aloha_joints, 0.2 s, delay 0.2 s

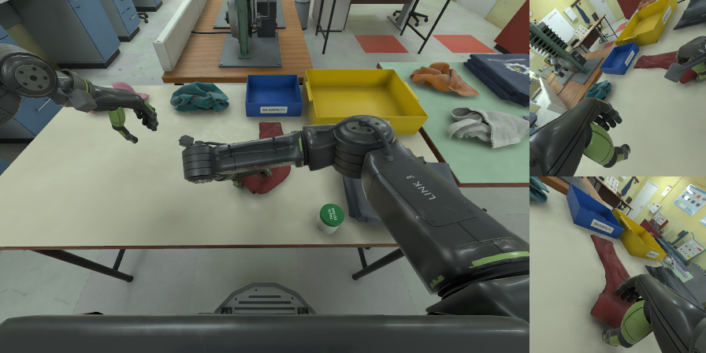R joints 80 -6 -100 86 50 -114 135, 450 46 22, 8 -9 -99, 70 -70 12, 63, tips 15 7 124, 21 86 126, 4 86 125, -13 87 122, -28 89 109. L joints 75 71 -65 104 88 -65 0, 496 314 152, 0 0 -100, -85 53 0, 40, tips 15 -20 124, 21 -74 125, 4 -74 125, -13 -75 122, -27 -77 109. Torso joints 335. Base. Head 0 54. Camera 95 3 514, 59 0 -81, 0 -100 0
[1.314, 1.235, -1.134, 1.810, 1.533, -1.137, -0.009, 0.41, 0.015, -0.020, 0.124, 0.021, -0.074, 0.125, 0.004, -0.074, 0.125, -0.013, -0.075, 0.122, -0.027, -0.077, 0.109, 1.388, -0.108, -1.738, 1.499, 0.875, -1.986, 2.353, 0.66, 0.015, 0.007, 0.124, 0.021, 0.086, 0.126, 0.004, 0.086, 0.125, -0.013, 0.087, 0.122, -0.028, 0.089, 0.109, 0.335, 0.000, 0.000, 0.000, 0.001, 0.943]

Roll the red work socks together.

[1.314, 1.234, -1.135, 1.809, 1.533, -1.137, -0.009, 0.42, 0.015, -0.020, 0.124, 0.021, -0.074, 0.125, 0.004, -0.074, 0.125, -0.012, -0.075, 0.122, -0.027, -0.077, 0.109, 1.377, -0.107, -1.740, 1.491, 0.869, -1.977, 2.360, 0.66, 0.015, 0.007, 0.124, 0.021, 0.086, 0.126, 0.004, 0.086, 0.125, -0.013, 0.087, 0.122, -0.028, 0.089, 0.109, 0.335, 0.000, 0.000, 0.000, 0.001, 0.943]
